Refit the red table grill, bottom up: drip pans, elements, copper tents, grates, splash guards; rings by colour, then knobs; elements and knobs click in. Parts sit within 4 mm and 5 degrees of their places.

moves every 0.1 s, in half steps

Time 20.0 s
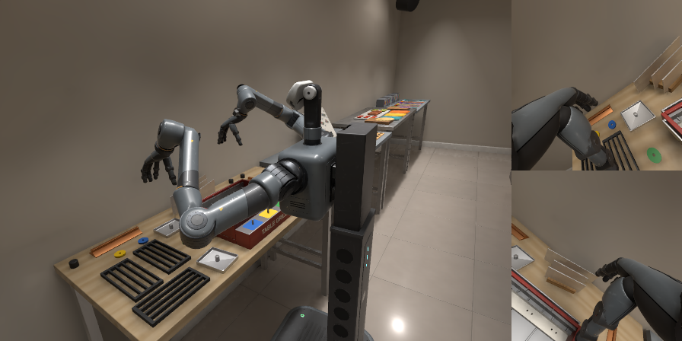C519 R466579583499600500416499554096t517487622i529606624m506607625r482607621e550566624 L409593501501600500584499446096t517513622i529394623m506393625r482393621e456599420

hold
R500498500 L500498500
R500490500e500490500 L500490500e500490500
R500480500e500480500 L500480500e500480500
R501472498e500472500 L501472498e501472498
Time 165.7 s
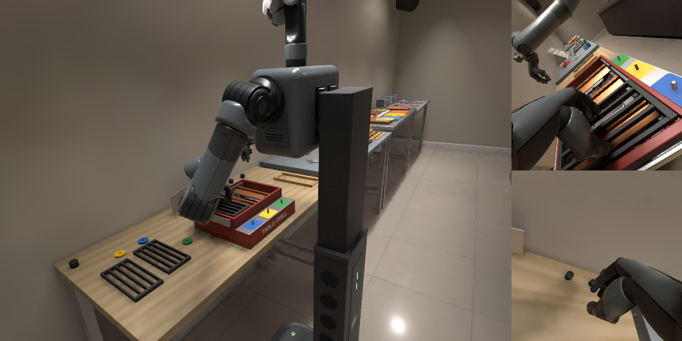C519 R481622648500600500452500588017t517530623i525564625m506563624r487540566e565576572 L459633526500600504441503419048t516486624i526421625m506421624r486458556e459581420

hold
L501500498
hold
L501504498t504471494i499514498m500514497
L501502498t501490499i500505499m500505499
L498500499t500501500i500499500m500499500
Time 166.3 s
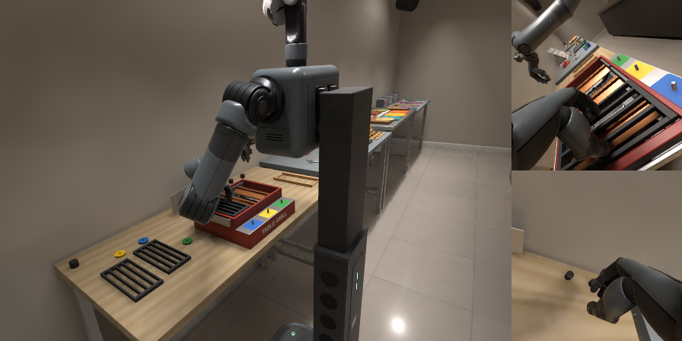C519 R481622648500600500452500588017t517530623i525564625m506563624r487540566e565576572 L459633526500600504441503419050t516487624i527420625m506420624r486458556e459581420

L498500499t500501500i500499500m500499500
L498496499t500501500i500498500m500498500
L500480500t500502500i500498500m500498500
L498460499t500505500i500496500m500496500r500501502
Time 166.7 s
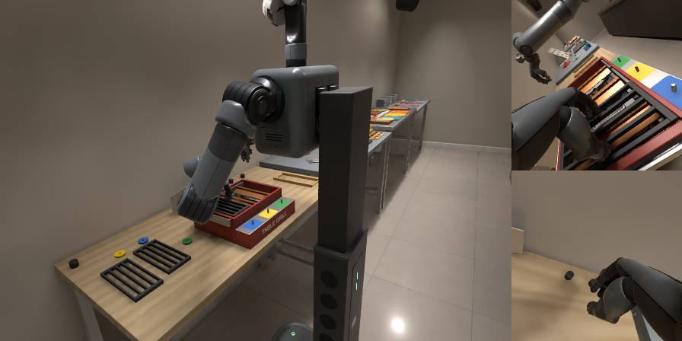C519 R481622648500600500452500588017t517530623i525564625m506563624r487540566e565576572 L459632526501600503441503419054t516489624i527418625m506418624r486458556e459580420

L490446490t501503500i500498500m500497500r500501505
L480444477t501500500i500500499m500499500r500500506e489488482
L459462457i500501500m500502500r500501506e491484468
L441486439t500498500i500501500m500502500r500501505
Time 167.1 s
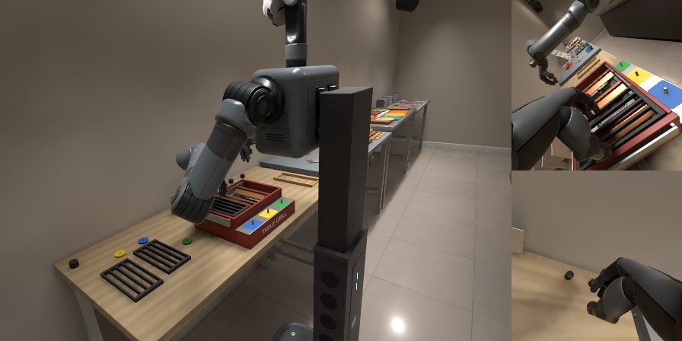C519 R481622648500600500452500588017t517530623i525564625m506563624r487540566e565576572 L453621520500600503441503419057t517491624i527417625m506417624r487459563e456578416

L429504427497500500500r500501504
L426514422t500499500
L424520421t500499500
L426520422498500499500
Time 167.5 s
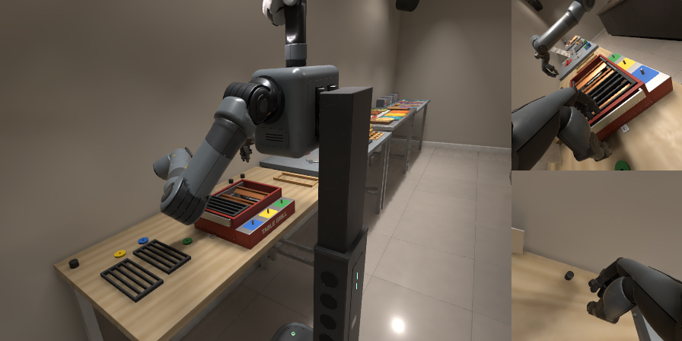C519 R481622648500600500452500588017t517530623i525564625m506563624r487540566e565576572 L437624503500600503442502419056t517490624i527417625m506417624r487459566e455571405

L427518423
L426518422
L426520422497500500500
L426520422
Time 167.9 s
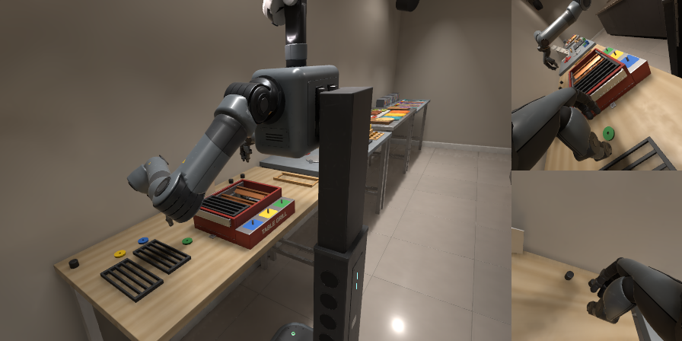C519 R481622648500600500452500588017t517530623i525564625m506563624r487540566e565576572 L421629486500600501442501419056t517490624i527417625m506417624r487459566e454566398

L424518421
L426518422
L426518422497500500500
L426520422
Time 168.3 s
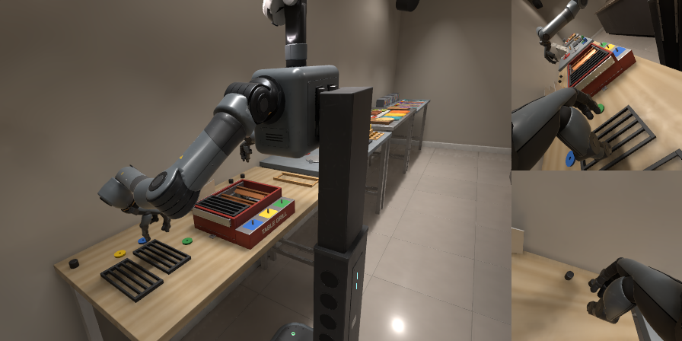C519 R481622648500600500452500588017t517530623i525564625m506563624r487540566e565576572 L405633469500600500442501419056t517490624i527417625m506417624r487459566e452562396

L426520422
L427522423
L433534430497500500500
L444546441
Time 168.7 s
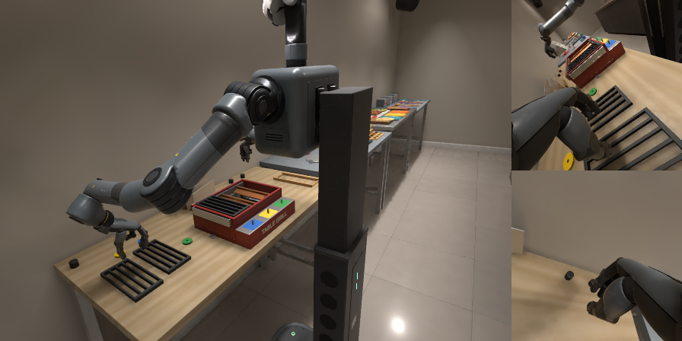C519 R481622648500600500452500588017t517530623i525564625m506563624r487540566e565576572 L391638455500600500442500419056t517490624i527417625m506417624r487459566e447561400

L466554462
L483552482
L495532494
hold
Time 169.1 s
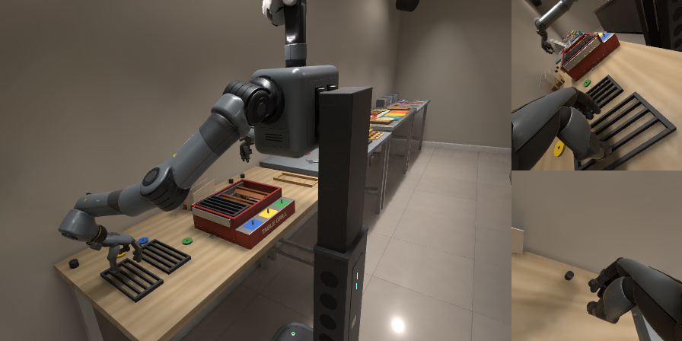C519 R481622648500600500452500588017t517530623i525564625m506563624r487540566e565576572 L386647449500600499442500419056t517490624i527417625m506417624r487459566e444563408

hold
hold
L500500500
L499510502
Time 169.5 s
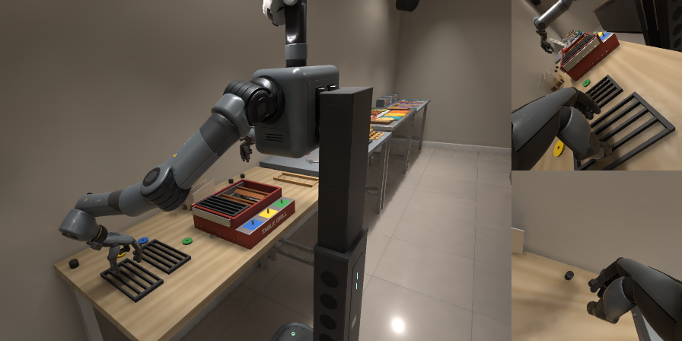C519 R481622648500600500452500588017t517530623i525564625m506563624r487540566e565576572 L386648449500600499442499419056t517490624i527417625m506417624r487459566e444563408

L500528503501502498500
L500540503
L500544503
L499540502
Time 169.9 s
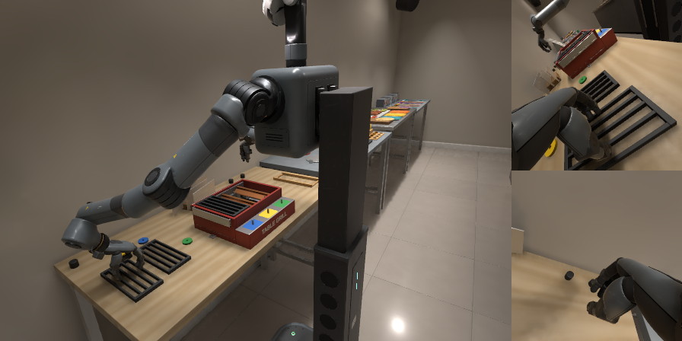C519 R481622648500600500452500588017t517530623i525564625m506563624r487540566e565576572 L386655450501600500441500419056t517490624i527417625m506417624r487459566e442565414

L500534500
L500526500
L501520498
L502516501t500496500i500505500
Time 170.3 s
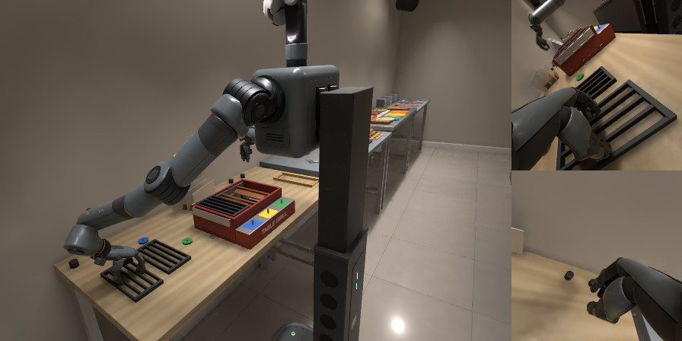C519 R481622648500600500452500588017t517530623i525564625m506563624r487540566e565576572 L386660450500600500441500419054t517489624i527417625m506419624r487459566e441566421

hold
L501516498t500501500i500505500
Lt501488499i500505500m500505500r500500499
Lt502474495i499512498m500511498r500500497
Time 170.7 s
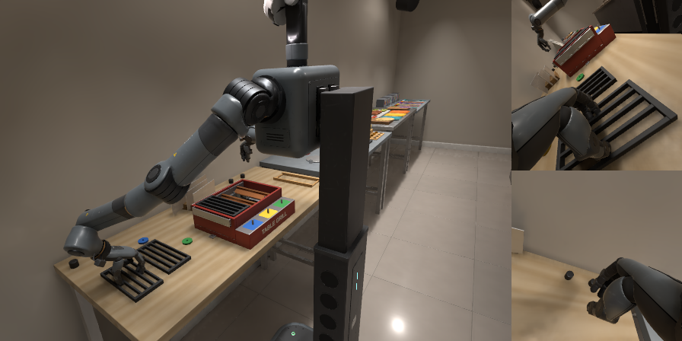C519 R481622648500600500452500588017t517530623i525564625m506563624r487540566e565576572 L386660450501600501441502419050t517487624i527420625m506420623r487459566e440566422

Lt503463490i499518497m500516497
Lm500516497r500500497
Lt503463490i498519497m500518497r500500497
Lm500519496
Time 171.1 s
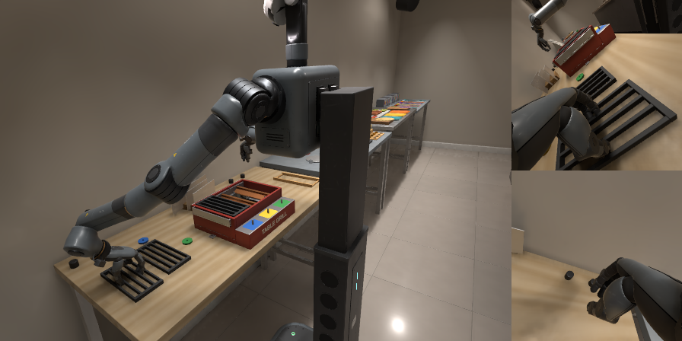C519 R481622647500600500452500588017t517530623i525564625m506563624r487540566e565576572 L386660450501600501441501419048t517485624i527420625m506420623r487459562e440566422

Lr500500497
hold
Lm500518496r500499497
hold
hold
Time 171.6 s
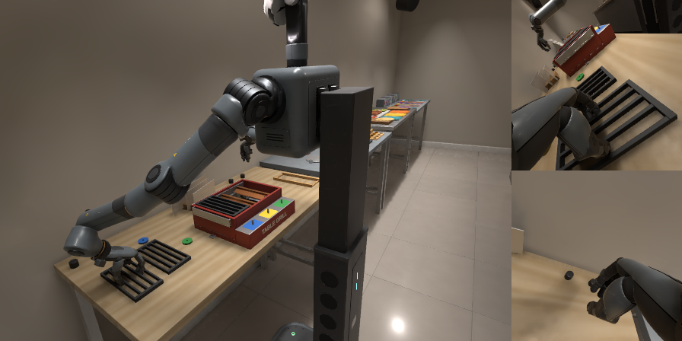C519 R481622648500600500452500588017t517530623i525564625m506563624r487540566e565576572 L386660450501600501441501419048t516486624i527421625m506421623r487459559e440566422

L500504500r500499498
L500492500
L500478500
L502460501
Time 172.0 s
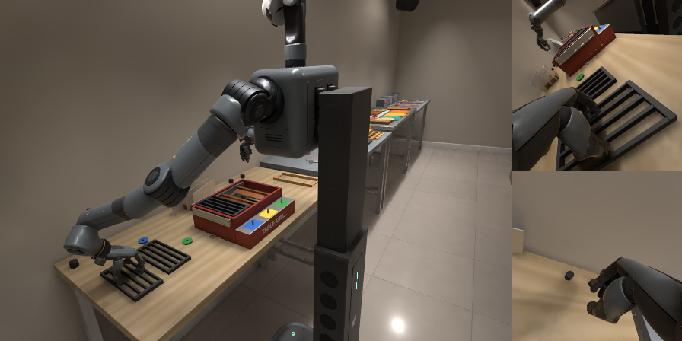C519 R481622648501600500452500588017t517530623i525564625m506563624r487540566e565576572 L386660450501600500441501419048t516486624i527421625m506420624r486458556e442566418

L507434508
L517412518499500502500
L529410531499500502500
L542422544497500500500e521482446
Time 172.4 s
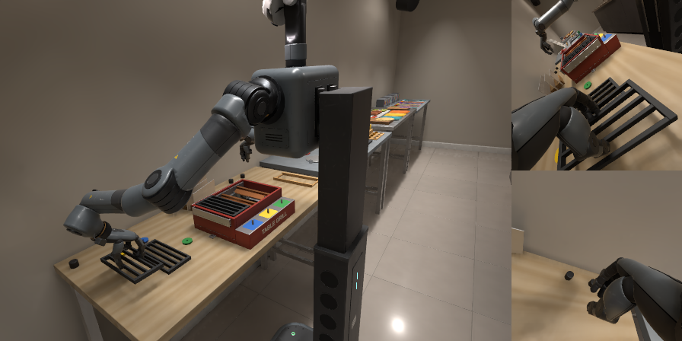C519 R481621648500600500452500588017t517530623i525564625m506563624r487540566e565576572 L389644453500600499441499419048t516486624i526421625m506420624r486458556e446564405

L555434561e518486459
L565444573499500502500e517494470
L570458580e516502482
L573466582t505463490m500519495e512508494
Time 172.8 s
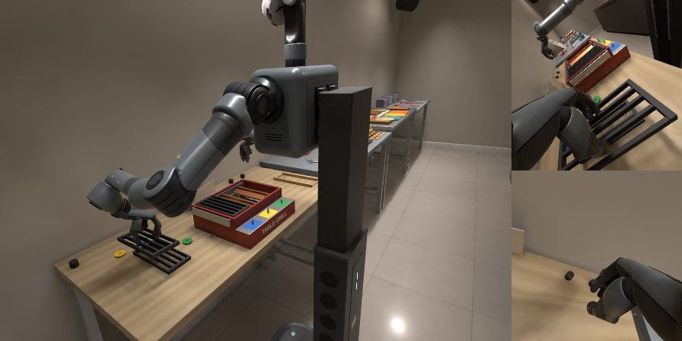C519 R481622648501600500452500588017t517530623i525564625m506563624r487540566e565576572 L402633468500600497441497419048t516486624i526421625m506420624r486458556e450562398

L576470582499502502500e509510502
L576472582e504512508
L575474581500500500500
L573474579500500500500
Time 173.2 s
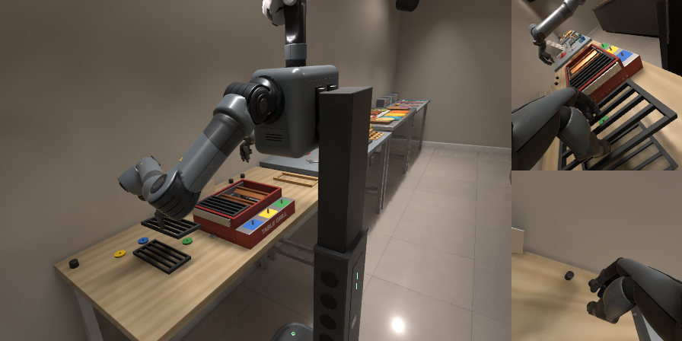C519 R481622648501600500452500588017t517530623i525564625m506563624r487540566e565576572 L416629483499600496441496420048t517486624i526421625m506421624r486458556e452565399

L573474582499500502500
L573474582
L576472582500500500500
L575472581499500502500
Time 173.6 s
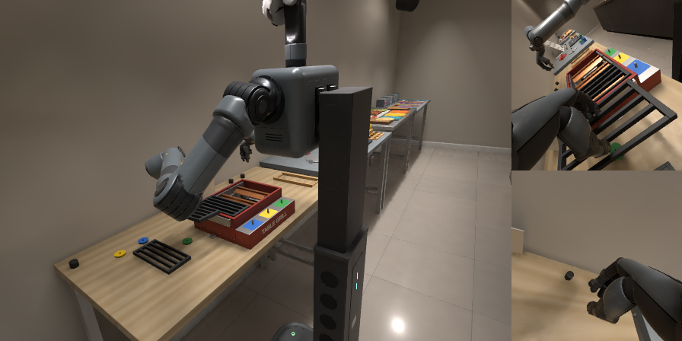C519 R481622648501600500452500588017t517530623i525564625m506563624r487540566e565576572 L434624503498600495441495420048t517486624i526421625m506421624r486458556e451569406

L575472581
L575474581500500500500
L576474579498500499500
L577472580497500500500e503526572
